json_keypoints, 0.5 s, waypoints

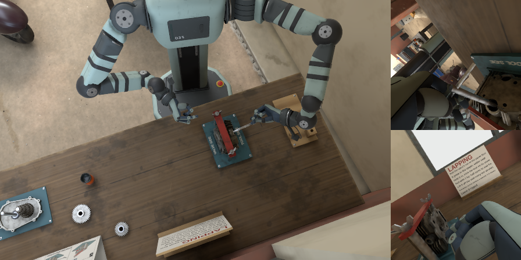R 380 -14 100, 28 94 -17, 96 -29 -2, 0, tips 17 37 67, 15 40 104, 5 37 62, -8 34 55. L 443 194 141, 19 -94 -28, 92 7 39, 0, tips 12 -52 97, 18 -35 103, 4 -24 94, -9 -37 46. Base. Camera 834 -45 1335, -31 2 -95, 13 99 -2
{"right": {"points": [346.1, -127.3, 120.5, 370.1, -11.1, 100.2, 389.3, -16.8, 99.9], "thumb": [17.4, 37.2, 67.3], "index": [14.7, 40.1, 104.2], "middle": [5.1, 36.8, 62.1], "ring": [-8.1, 34.1, 55.3]}, "left": {"points": [421.0, 307.6, 174.1, 452.6, 195.2, 144.8, 434.2, 193.8, 137.0], "thumb": [12.4, -52.3, 97.0], "index": [18.2, -35.2, 102.5], "middle": [3.5, -23.9, 94.2], "ring": [-8.6, -36.8, 46.4]}, "base": [0.0, 0.0, 0.000]}

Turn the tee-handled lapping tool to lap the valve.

{"right": {"points": [344.9, -126.9, 122.1, 368.6, -10.8, 100.6, 387.8, -16.5, 100.4], "thumb": [17.8, 37.0, 67.5], "index": [14.9, 39.5, 104.0], "middle": [5.2, 36.8, 62.0], "ring": [-8.1, 34.1, 55.2]}, "left": {"points": [403.7, 315.7, 156.5, 426.6, 199.9, 132.5, 426.0, 205.5, 113.3], "thumb": [19.3, -71.7, 81.4], "index": [14.1, -21.2, 94.0], "middle": [2.8, -23.4, 93.1], "ring": [-8.5, -36.3, 46.7]}, "base": [-0.2, 0.1, 0.000]}
